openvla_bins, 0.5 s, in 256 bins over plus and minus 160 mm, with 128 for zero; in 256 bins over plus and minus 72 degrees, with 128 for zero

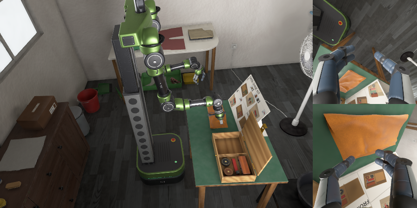R 497 104 1727, 32 28 91, -11 -94 33, 47, tips 0 -32 145, 12 32 146, -12 32 146. L 389 -208 2009, 11 74 66, 83 -44 35, 46, tips 0 32 145, 12 -31 147, -12 -31 146. Base. Camera 2151, -11 -73 -67

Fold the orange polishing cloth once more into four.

127 132 125 156 172 191 93 128 126 128 128 129 128 128 129 128 122 118 136 128 125 125 92 128 128 129 128 128 128 128 128 128 128 128 128
